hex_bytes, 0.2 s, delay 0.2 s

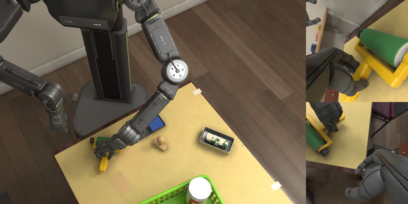R -340 1221 654, -3 91 42, 6 42 -90, 20, tips 12 17 104, 13 62 105, 6 37 62, -8 34 56, -18 32 50. L -186 1325 555, -10 93 -36, 96 0 -29, 17, tips 18 -25 104, 20 -55 105, 5 -54 105, -8 -36 47, -19 -35 43. Base. Camera 2107, 1 85 53, 100 -1 0

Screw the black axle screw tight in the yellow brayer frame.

800800800800800800C008008008008008008008008008008008008008008008007EE7A47FB88D7FC968F907F380180D8008008008017EF816800800800800800800800800800
